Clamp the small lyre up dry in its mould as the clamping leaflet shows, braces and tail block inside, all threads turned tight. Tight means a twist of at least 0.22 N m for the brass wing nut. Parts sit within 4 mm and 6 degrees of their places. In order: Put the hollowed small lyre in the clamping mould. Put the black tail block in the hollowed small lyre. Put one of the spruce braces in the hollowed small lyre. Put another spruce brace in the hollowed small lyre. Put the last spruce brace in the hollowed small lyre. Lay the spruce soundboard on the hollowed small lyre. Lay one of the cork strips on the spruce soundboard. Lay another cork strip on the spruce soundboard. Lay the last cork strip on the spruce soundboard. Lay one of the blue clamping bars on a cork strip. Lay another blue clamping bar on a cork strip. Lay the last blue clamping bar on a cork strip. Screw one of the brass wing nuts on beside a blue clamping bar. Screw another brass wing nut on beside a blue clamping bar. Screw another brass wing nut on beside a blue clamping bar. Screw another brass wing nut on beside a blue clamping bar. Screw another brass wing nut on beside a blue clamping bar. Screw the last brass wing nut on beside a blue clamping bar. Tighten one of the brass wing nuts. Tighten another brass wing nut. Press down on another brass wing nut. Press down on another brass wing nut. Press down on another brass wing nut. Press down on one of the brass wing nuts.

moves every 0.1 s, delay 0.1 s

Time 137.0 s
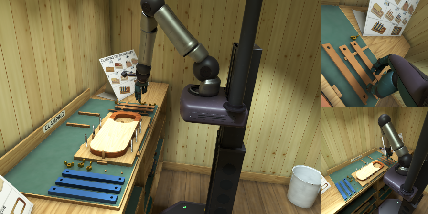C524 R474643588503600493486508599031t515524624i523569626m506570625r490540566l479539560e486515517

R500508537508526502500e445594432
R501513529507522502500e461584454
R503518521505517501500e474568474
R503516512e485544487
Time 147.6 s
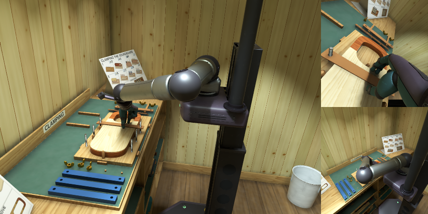C524 R462647517497600502516498599039t515518624i524573626m506572625r490540566l478539560e520565429

Rt500498501
R501499502t500502501i500498500m500499501
R501493509t500509499i499494499m500496499l500500499e497499501
R502486520t501524494i498487497m500489496r500501498l501500497e492495503
R502484538500500499500t500502500i500501500m501500500r500500501l501500500e476491510
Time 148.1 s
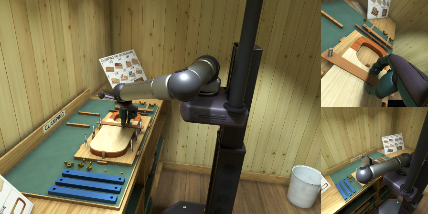C524 R462646519497600502516498599024t515528623i523566625m506567624r490540565l479539559e520565430

R502487554m500503501r500500501l500500501e461487518
R502492565i501507501e449486526
R503496571500500499500e442486535
R503498573500499499500e440485541
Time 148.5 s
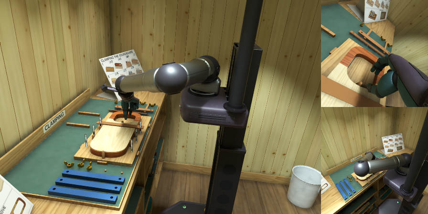C524 R463643537498600502516499599032t515523625i524571625m506570625r490540566l478539559e505560438

R503499574500499499500e440485548
R504499574e442485554
R504499574500500499500e445486560
R504499573e450486563
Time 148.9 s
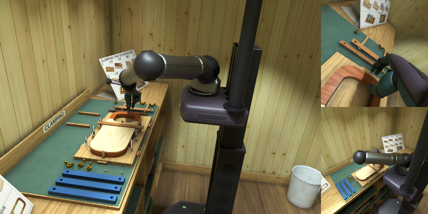C524 R464643560499600501515499599033t515523625i524571625m506570625r490540566l478539559e487555454

R504501572500500499500e455488566
R503504567e462492563
R503508559e469496558
R503515544500500500500e476504548
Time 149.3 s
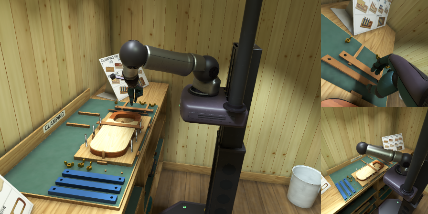C524 R466644581500600501515499599033t515523625i524571625m506570625r490540566l478539559e475552475

R502520528e483509534
R502518515e490509519
Re495506509
hold
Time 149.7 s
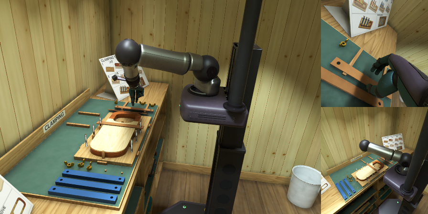C524 R466649588501600501515499599033t515523625i524571625m506570625r490540566l478539560e471554484

hold
hold
hold
R501510500
R501520501
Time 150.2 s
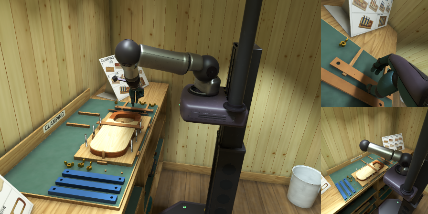C524 R466650588500600501515499599033t515523625i524571625m506570625r490540566l478539559e470554484

R502524501
R502521501
R502514500
R501507500
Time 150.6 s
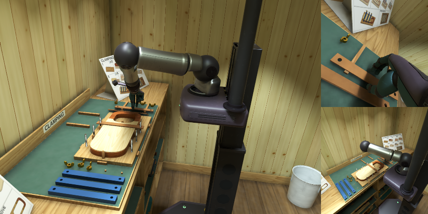C524 R466657588501600501515499599033t515523625i524571625m506570625r490540566l478539560e469558486

hold
Rt500506500i500496501m500496501
hold
R501500500i500495500m500495500
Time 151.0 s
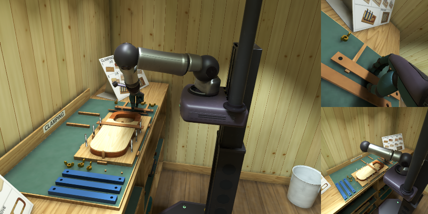C524 R466658588500600501515499599026t515527625i524568626m506568626r490540566l478539560e469558486

Rt500506499m500497499
Rt501512497i499494498m500495498r500500498l501501498
Rt501518495i499492498m500493497r500500497
Rt501515496i499493498r500500497l501501497
R501499500t501514496r500500497
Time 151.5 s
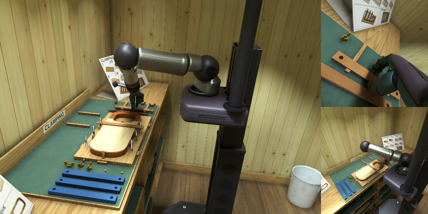C524 R466658588500600501515499599021t515530624i524566625m506566625r490540564l479540558e469558486

Rt501512497i499494498m500494498r500500497l500500498
Rt501510497i499495498m500495498r500500497l500500498
Rt501509498i500496499m500496499r500500497l500500498
Rr500500497l500501498
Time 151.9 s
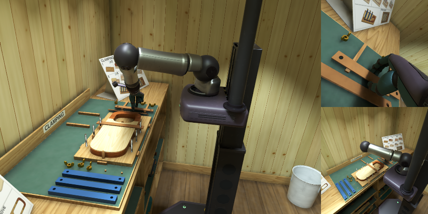C524 R466658588500600501515499599022t515529624i523566625m507566625r490540561l479540555e469558486

Rt501511497i500495499m499495498l500501498
Rt500510497i499495499r500501498l500501498
Rt500509497l500501498
Rt500509498m500496499r500501499
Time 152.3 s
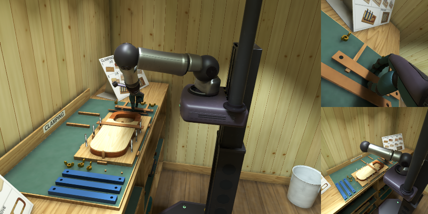C524 R466658588500600501515499599022t515529624i524566625m506566625r490540558l478541552e469558486

Rt501511498m500495499r500501499
Rt501515496i499493498m500493498
R501497500t501514496r499501499e501502497
R501494500t501511497i499495499m500495498r499501499e501500497
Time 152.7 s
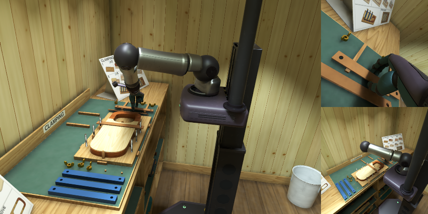C524 R466658588500600501515499599021t515530624i524566625m506566625r490541557l478542551e469558486

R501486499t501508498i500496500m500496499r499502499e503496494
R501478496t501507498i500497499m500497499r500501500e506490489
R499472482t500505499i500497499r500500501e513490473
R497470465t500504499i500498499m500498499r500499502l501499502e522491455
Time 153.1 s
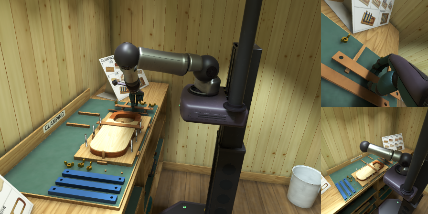C524 R466653587500600501515499599022t515529624i524566626m506566626r490543556l478542551e471556483

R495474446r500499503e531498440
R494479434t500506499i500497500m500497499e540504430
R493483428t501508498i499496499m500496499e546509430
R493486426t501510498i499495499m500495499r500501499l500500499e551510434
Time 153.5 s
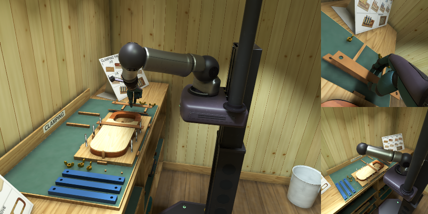C524 R464645571500600501515499599023t515529625i524566626m506566625r490542559l479541553e481556462

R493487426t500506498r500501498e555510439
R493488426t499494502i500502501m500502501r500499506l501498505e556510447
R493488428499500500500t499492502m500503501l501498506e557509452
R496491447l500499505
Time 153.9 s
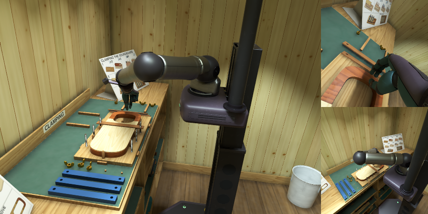C524 R460641548500600501515499599015t515533624i523563625m506563625r490541561l479539555e498559443

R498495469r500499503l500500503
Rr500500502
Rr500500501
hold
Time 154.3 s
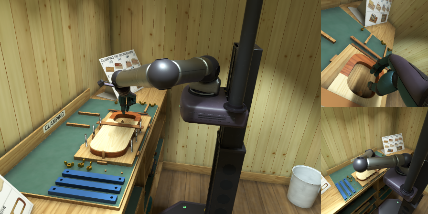C524 R459639537500600501515499599020t515529625i523565626m506565625r490540566l479539560e504560439

R502499501500500500500t500498500i500501500m500501500
R507501509502499500500t500494500i500506500m500506500
R514503521504497500500
R523506535507494500500m500504500
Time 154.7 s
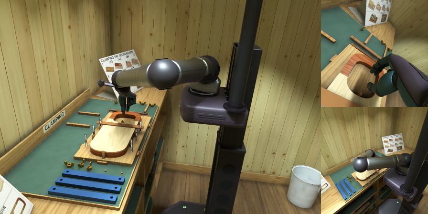C524 R460640539500600502514498599030t515525625i523569626m506569625r490540566l479539560e503560439

R531507547510492499500
R537508554512491499500e480500514
R539509557513490500500e472490522
R537508554512491500500e464476535
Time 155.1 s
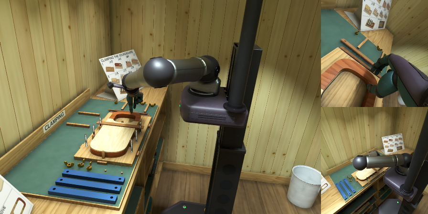C524 R470643554501599513505487599032t515523625i523571626m506570625r490540566l479539560e498559444

R534507548511492500500e458455552
R531506542510494500500e454432579
R529505539510495500500e455430597
R528505540510494501500e459448602
